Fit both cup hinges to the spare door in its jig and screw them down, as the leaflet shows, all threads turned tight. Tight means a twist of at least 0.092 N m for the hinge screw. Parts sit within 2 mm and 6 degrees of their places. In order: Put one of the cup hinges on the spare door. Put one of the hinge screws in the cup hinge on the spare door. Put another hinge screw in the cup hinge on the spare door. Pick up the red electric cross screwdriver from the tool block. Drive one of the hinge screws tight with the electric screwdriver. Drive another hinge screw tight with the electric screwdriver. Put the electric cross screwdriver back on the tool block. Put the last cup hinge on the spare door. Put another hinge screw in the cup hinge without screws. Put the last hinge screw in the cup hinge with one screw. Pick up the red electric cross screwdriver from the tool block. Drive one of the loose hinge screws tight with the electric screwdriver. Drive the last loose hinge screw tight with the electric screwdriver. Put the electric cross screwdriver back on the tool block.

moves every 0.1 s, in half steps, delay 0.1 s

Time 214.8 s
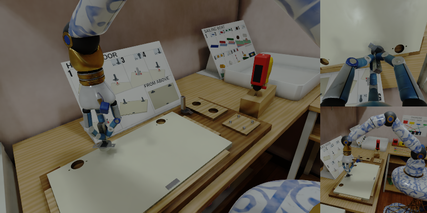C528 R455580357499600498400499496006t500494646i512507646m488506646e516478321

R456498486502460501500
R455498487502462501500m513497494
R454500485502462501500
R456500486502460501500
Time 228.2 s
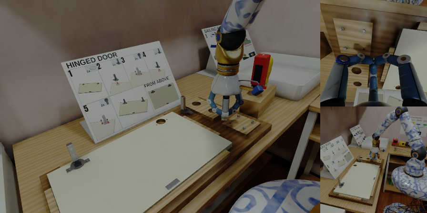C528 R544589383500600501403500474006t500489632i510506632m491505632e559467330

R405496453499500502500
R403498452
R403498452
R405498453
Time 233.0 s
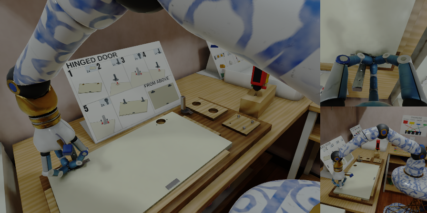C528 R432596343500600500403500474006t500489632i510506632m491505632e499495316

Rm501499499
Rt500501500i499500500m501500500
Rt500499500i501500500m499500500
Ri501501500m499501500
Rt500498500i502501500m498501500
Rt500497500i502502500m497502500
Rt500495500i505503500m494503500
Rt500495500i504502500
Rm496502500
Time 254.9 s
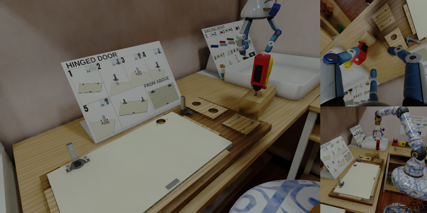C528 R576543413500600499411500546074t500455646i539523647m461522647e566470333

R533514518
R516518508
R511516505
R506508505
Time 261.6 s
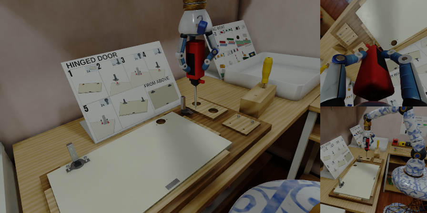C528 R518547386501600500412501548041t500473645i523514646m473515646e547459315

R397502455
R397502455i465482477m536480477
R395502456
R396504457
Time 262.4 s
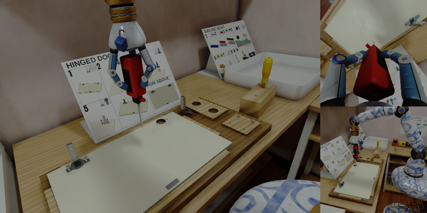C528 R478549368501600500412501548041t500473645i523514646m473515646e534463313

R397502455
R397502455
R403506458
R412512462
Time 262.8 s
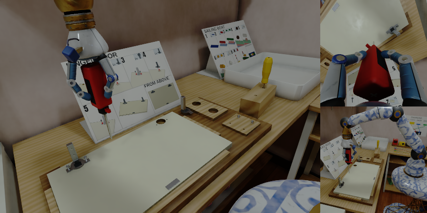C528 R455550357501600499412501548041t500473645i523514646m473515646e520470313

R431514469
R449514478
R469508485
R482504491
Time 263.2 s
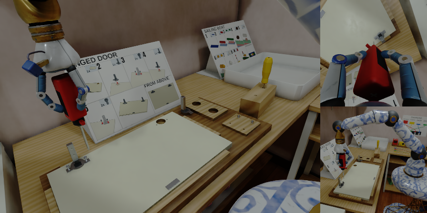C528 R444553352501600499412501548041t500473645i523514646m473515646e513475313

R493500497
hold
hold
hold
hold
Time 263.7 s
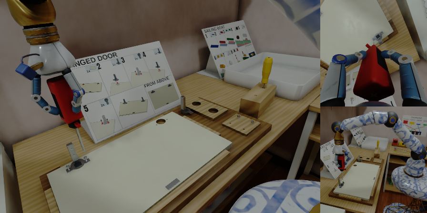C528 R442554352500600499412501548041t500473645i523515646m473515646e512476312

R500498500i464483478m537480477
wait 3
R501498498
R500500496
R501504494
R501506494
R501508494
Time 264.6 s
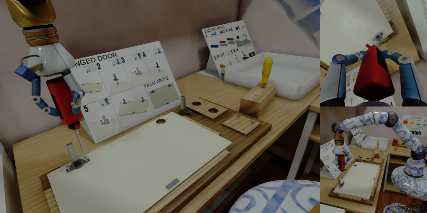C528 R442554351500600499412501548041t500473645i523515646m473515646e512476312

R500506496
R501506498
R500504500
R500504500
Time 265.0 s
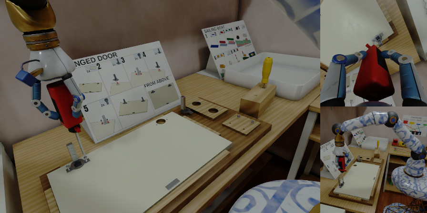C528 R442556350500600499412501548041t500473645i523515646m473515646e511476312

R500502500
R500504500
R500506500
R500498500t499525488i465483478m537481476
hold
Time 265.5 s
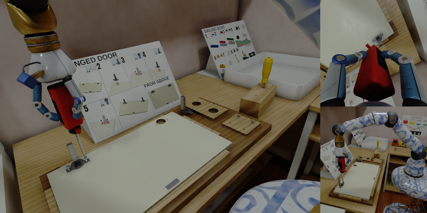C528 R442557350500600500412500548041t500473645i523515646m473516646e511477312

R500498500
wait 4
R500504500
R500510500
R503512499
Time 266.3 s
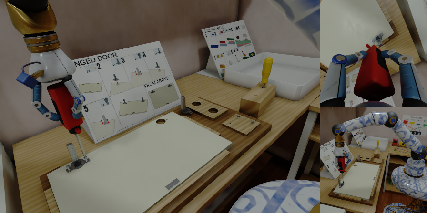C528 R442557350500600500412500548041t500473645i523515646m473516646e511477312

hold
R500512500
hold
hold
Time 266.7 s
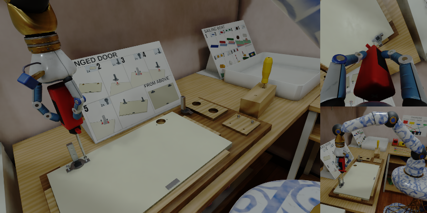C528 R442557350500600500412500548041t500473645i523515646m473516646e511476312

R500510500498502499500
R500510500
hold
R502510501
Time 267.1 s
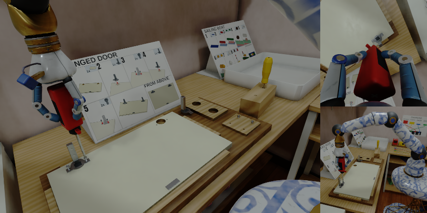C528 R442558350500600499413500548041t500473645i523515646m473516646e511477312

hold
R500510500
hold
R501510498t499524489
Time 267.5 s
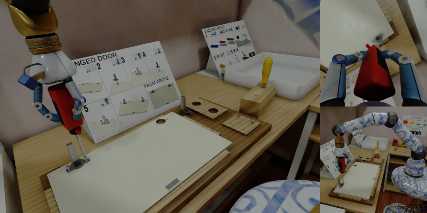C528 R442558350500600499413500548041t500473645i523515646m473516646e511477312

hold
R500510500501502498500
R500510500
hold
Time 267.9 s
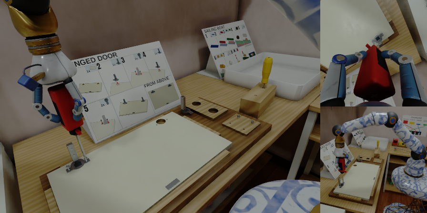C528 R442558350500600500413500549041t500473645i523515646m473516646e511477312

R502510501
hold
R501510498
R501510498
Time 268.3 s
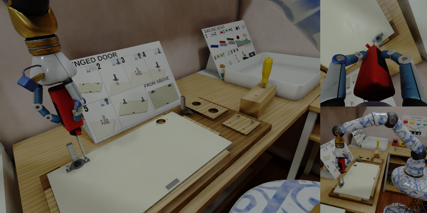C528 R442559350500600500413500549041t500473645i523515646m473516646e511477312

R500510500498502499500
R502510501
R502510501
R501510498
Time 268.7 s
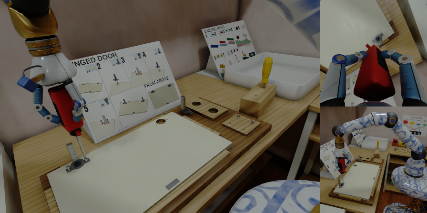C528 R442559350500600499413501550041t500473645i523515646m473516646e511477312

R500510500
R500510500
hold
R501510498
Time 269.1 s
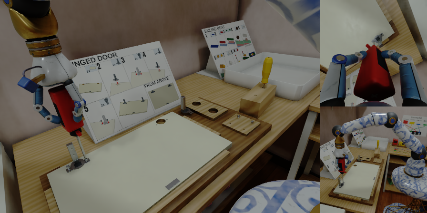C528 R442559350500600499413501550041t500473645i523515646m473516646e511477312

R501512498
hold
R502510501500502500500
hold
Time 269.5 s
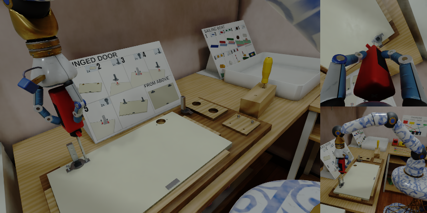C528 R442560350500600499413501550041t500473645i523515646m473516646e511477312

hold
R500510500
hold
Rt499523489i466483479m538481476
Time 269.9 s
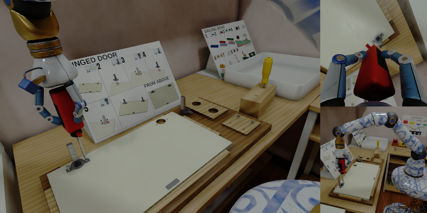C528 R442560350500600499414500551041t500473645i523515646m473516646e511477312

hold
hold
Rt499523489i464486479m537478474
R500510500t499523490m537476474
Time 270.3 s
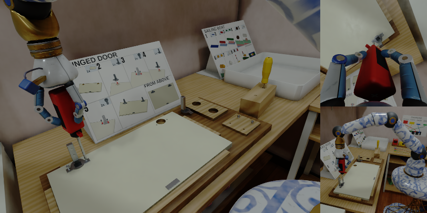C528 R442560350500600499414500550041t500474645i526513646m475518645e511477312

R500498500500500500500
Rt499523490i460490479m533474476
Rt499523490i457492478m531471475
Ri455496478m527469476
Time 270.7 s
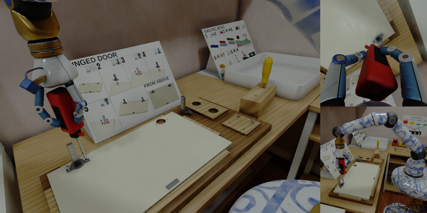C528 R442560350500600499413501549042t500474645i532506646m484523644e511477313

Ri453499478m525466476
Rt500522490i452500477m524465476
R500498500502494501500i452501477m524464476
R500498500502480501500i451503477m523464476
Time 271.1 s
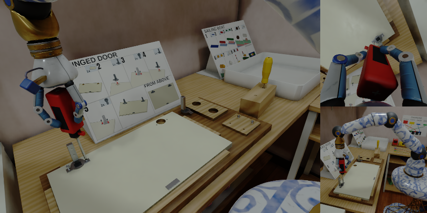C528 R442560350500600499412501548041t500474645i532506646m483523644e511477313

R499498502500472500500m522464478
R501498503500470500500i452502476
R502498501502470501500
R502498501502470501500
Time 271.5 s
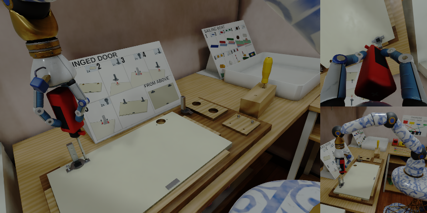C528 R442560350500600499404500526041t500474645i526512646m476518646e511477314

R501498503500470500500t500523489i458497478m530468476
R503496504500470500500
R502496501500470500500i463494479m535472475
R500496500500470500500i466492480m537474475
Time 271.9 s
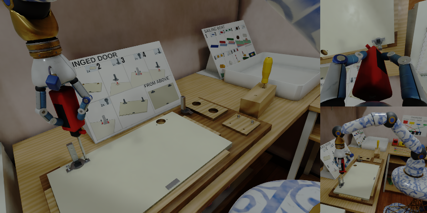C528 R442560350500600500400500499041t500474645i517518645m467512646e512477315

R500496500500480500500i469490481m539477475
R500494500i472488482m542479475
Rm543481475
Rt499523489i474486483m544482475
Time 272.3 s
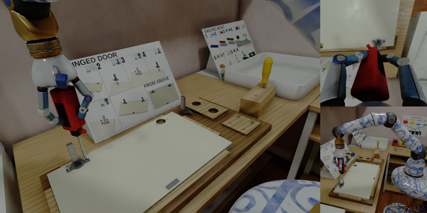C528 R442560350500600499401500490042t500474645i514519645m464510646e513477315

R502494501499500502500
R502494501499492502500t499523489i475485483m545483475
R500496500500484500500
R500498500500480500500t499522489i476483483m545484475
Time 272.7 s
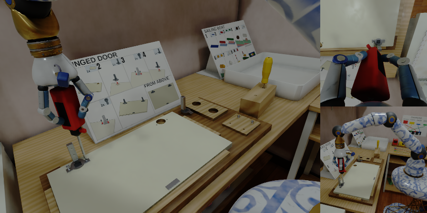C528 R442559351500600499401500486041t500474645i515519645m465511646e513477316

R500500500500480500500t499522490m546485475
R501498498500486500500t499522490
Rt499522490i475483483
Rt498522490
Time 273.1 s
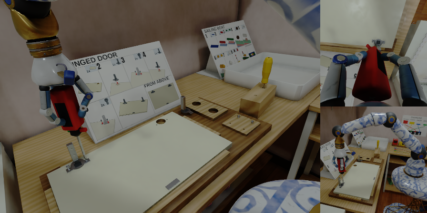C528 R442560350500600499403500474041t500474645i518517645m467514647e513478316

Rt498522490m544483474
Rt498522490i472484482
Rt498522490
Rt498521490m542481474
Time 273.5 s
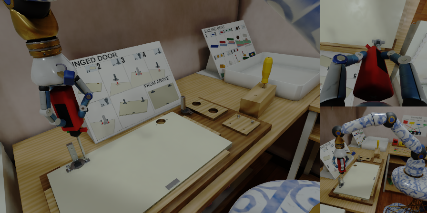C528 R442560350500600499403500474041t500474645i521515646m471516646e513478316

R500500500t498521490
Rt498521490
Rt498521490
Rt498521490i469486482
Rt498521490
R502496501t498521490
R502492501t498521490
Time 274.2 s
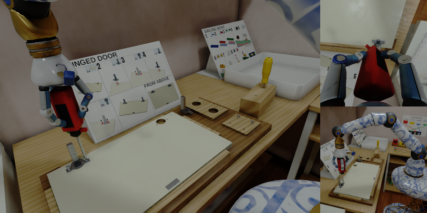C528 R442560350500600499403500475041t500474645i522515646m472517646e513478316

R501484498t498521490
R496474494t498521490
R491472487t498521490
R487478476501500503500t498521490
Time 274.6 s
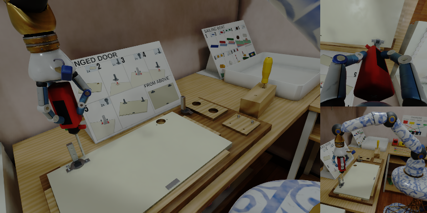C528 R441556349500600499403500475041t500474645i522515646m472517646e513477315

R479484470t498521490
R470490475t498521490
R465496481502500501500t498521490i469487482
R469500490t498521490
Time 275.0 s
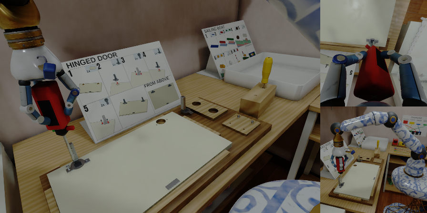C528 R436554344499600500403499475041t500474645i522514646m472517646e511477313

R481500493t498521490
R487498498t498521490
Rt498521490
R496498498t498521490
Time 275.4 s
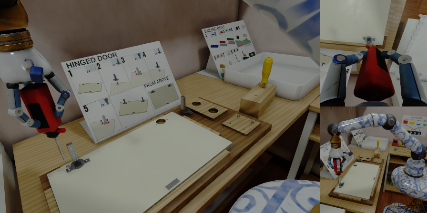C528 R432554343499600500403499475041t500474645i522515646m472517646e508480313

Rt498521490
Rt498521491m540479474
Rt498521491
Rt498521490i468488482
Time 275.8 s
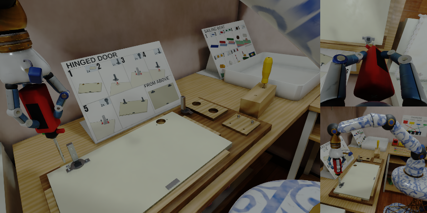C528 R432554343499600500403499475041t500474645i522515646m472517646e508480313

Rt498521490
Rt498521490
Rt498521491
Rt498521491
Rt498521491
R502498501t498521491i468488483m540480475
R505500498t498521491
R509504495t498521490
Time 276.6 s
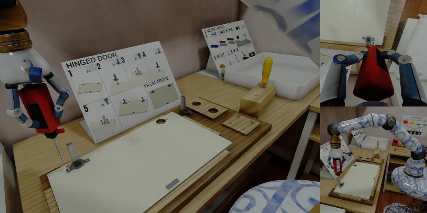C528 R432554343499600500403499475041t500474645i522515646m472517646e508480313

R509506495t498521490i468488482m540479474
R505506498t498520490
R502504501t498520490
R500504500t498520490
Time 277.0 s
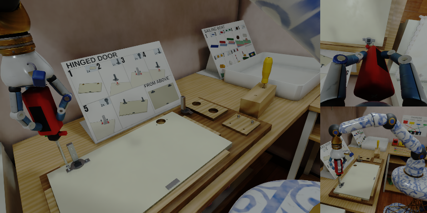C528 R433556342499600500403499475041t500474645i522515646m472517646e509479313

R500504500t498520491m540480475
R500504500t498520491
R500502500t498520491
R502504501t498520491
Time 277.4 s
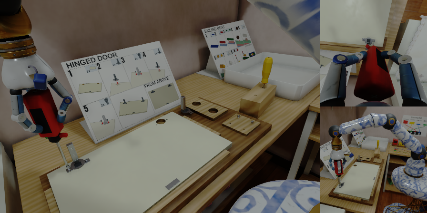C528 R433557342499600500403499475041t500475645i522515646m472517646e508480313

Rt498520491
R500498500t498520491
Rt498520491
R500498500t498520491
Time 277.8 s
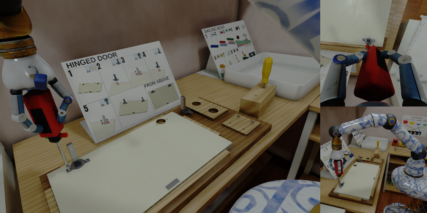C528 R433557342499600500403499475041t500475645i522515646m472517646e508480313

Rt498520491
Rt498520491i467489482
Rt498520491
R500500500t498520491
R500506500t498520491
R502510501t498520491
R502512501t498519491
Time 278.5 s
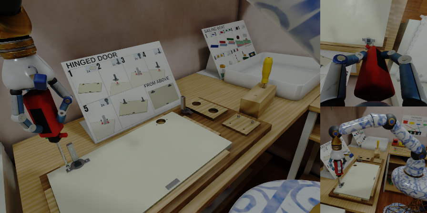C528 R433557342499600500403499475041t500475645i522515646m472517646e508480313

Rt498519491
R502510501500502500500t498519491
Rt498519492
R502510501t498519492
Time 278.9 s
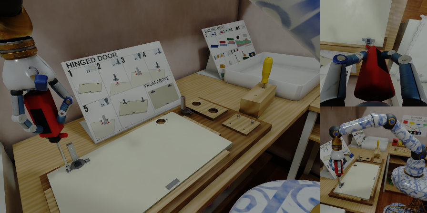C528 R433558342498600500403498475041t500475645i522516646m472518646e509479313

R500510500t498519492
R500510500t498519491
R500510500t498519491
Rt498519491
